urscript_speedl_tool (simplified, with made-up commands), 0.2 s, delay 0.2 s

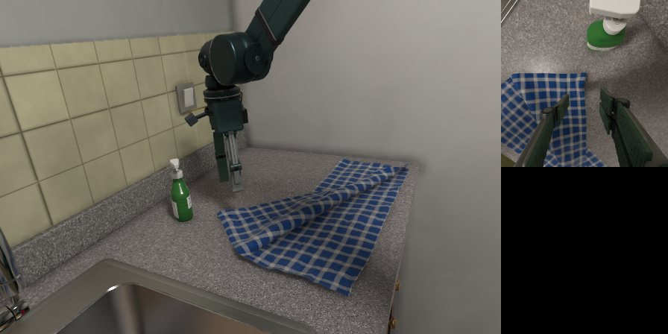R -75 350 830, 2 100 0, -28 0 96, 70. Camera 454, -3 36 93, 100 8 0

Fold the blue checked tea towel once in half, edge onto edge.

speedl(in_tool([0.001, -0.001, 0.040, 0.02, 0.00, 0.02]), a=5)
rq_move(147)
